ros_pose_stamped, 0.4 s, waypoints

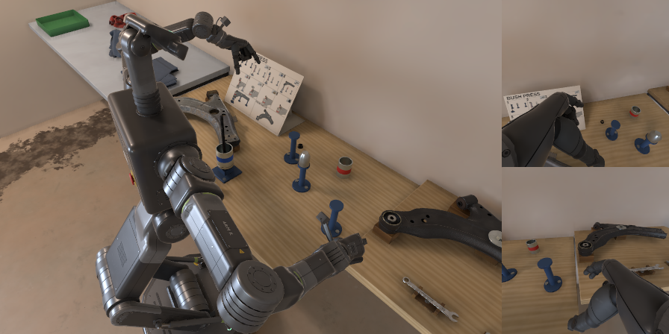R 390 -381 917, 13 57 -81, 98 -20 2, 86, tips 15 -4 124, 24 97 125, 6 97 125, -10 40 66, -22 39 60. L 437 311 1168, 18 -53 -83, -94 -35 1, 70, tips 15 11 123, 15 -104 124, 6 -44 74, -10 -40 66, -21 -39 60. Base. Camera -126 -838 1833, 32 66 -68, 89 -45 -1
right_pose: {position: {x: 0.3901, y: -0.3812, z: 0.9174}, orientation: {x: -0.736, y: -0.603, z: -0.244, w: 0.187}}
right_gripper: {position: 0.0863}
right_thumb: {thumb_x: 0.0152, thumb_y: -0.0040, thumb_z: 0.1244}
right_index: {index_x: 0.0237, index_y: 0.0972, index_z: 0.1255}
right_middle: {middle_x: 0.0058, middle_y: 0.0972, middle_z: 0.1253}
right_ring: {ring_x: -0.0098, ring_y: 0.0399, ring_z: 0.0660}
right_little: {little_x: -0.0216, little_y: 0.0389, little_z: 0.0596}
left_pose: {position: {x: 0.4368, y: 0.3105, z: 1.1677}, orientation: {x: 0.786, y: -0.545, z: 0.234, w: 0.172}}
left_gripper: {position: 0.0698}
left_thumb: {thumb_x: 0.0152, thumb_y: 0.0109, thumb_z: 0.1234}
left_index: {index_x: 0.0155, index_y: -0.1040, index_z: 0.1243}
left_middle: {middle_x: 0.0061, middle_y: -0.0437, middle_z: 0.0742}
left_ring: {ring_x: -0.0100, ring_y: -0.0405, ring_z: 0.0662}
left_little: {little_x: -0.0210, little_y: -0.0395, little_z: 0.0600}
base: {forward: 0.0000, left: 0.0000, turn_left: 0.000}

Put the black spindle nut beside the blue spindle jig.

right_pose: {position: {x: 0.3906, y: -0.3815, z: 0.9171}, orientation: {x: -0.736, y: -0.603, z: -0.244, w: 0.186}}
right_gripper: {position: 0.0865}
right_thumb: {thumb_x: 0.0153, thumb_y: -0.0045, thumb_z: 0.1244}
right_index: {index_x: 0.0236, index_y: 0.0973, index_z: 0.1255}
right_middle: {middle_x: 0.0058, middle_y: 0.0971, middle_z: 0.1254}
right_ring: {ring_x: -0.0099, ring_y: 0.0398, ring_z: 0.0661}
right_little: {little_x: -0.0214, little_y: 0.0389, little_z: 0.0597}
left_pose: {position: {x: 0.4654, y: 0.3517, z: 1.1060}, orientation: {x: 0.811, y: -0.551, z: 0.121, w: 0.157}}
left_gripper: {position: 0.0395}
left_thumb: {thumb_x: 0.0153, thumb_y: -0.0109, thumb_z: 0.1243}
left_index: {index_x: 0.0155, index_y: -0.0818, index_z: 0.1251}
left_middle: {middle_x: 0.0063, middle_y: -0.0439, middle_z: 0.0742}
left_ring: {ring_x: -0.0101, ring_y: -0.0406, ring_z: 0.0666}
left_little: {little_x: -0.0206, little_y: -0.0393, little_z: 0.0603}
